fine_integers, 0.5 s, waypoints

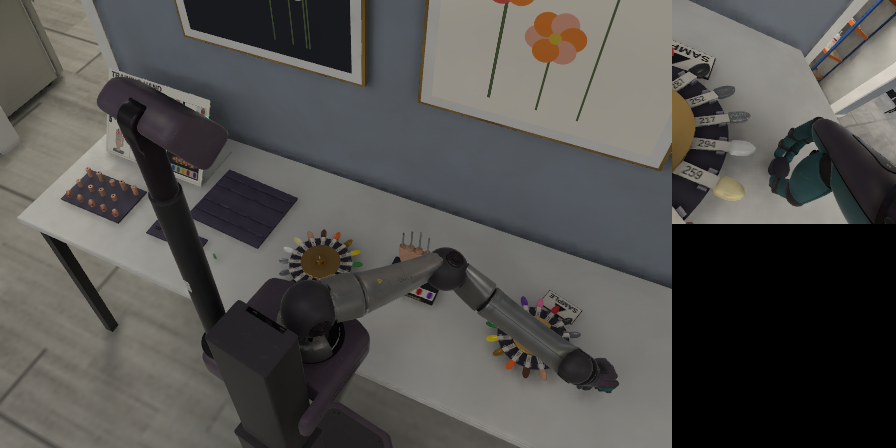R 457 -548 37, 0 0 -100, 81 -58 0, 22, tips 15 27 124, 24 64 125, 7 65 125, -10 40 62, -21 39 56. Base. Camera -407 -444 1501, 50 38 -78, 57 -82 -4
45708,-54759,3748,-27895,-14355,-7,2199,1537,2728,12428,2418,6361,12518,662,6493,12530,-967,4040,6224,-2084,3938,5599,0,0,0

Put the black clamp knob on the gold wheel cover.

45739,-54719,5649,-27888,-14356,-15,718,1680,4287,12005,2289,5669,12318,634,5635,12237,-964,4034,5787,-2118,4058,5246,6,5,0
